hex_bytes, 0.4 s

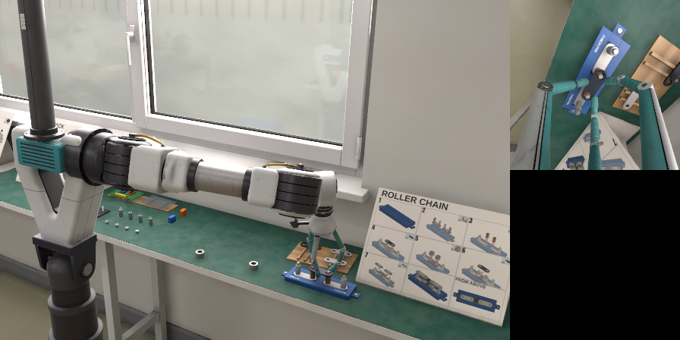R 209 839 1377, 5 99 10, 50 -11 86, 36, tips 0 -21 200, 22 13 199, -24 13 199. Base. Camera 893, 0 35 94, 100 -1 0

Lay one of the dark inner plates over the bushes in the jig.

8107EA80B800800800E0C800800800800800800800800800800800800
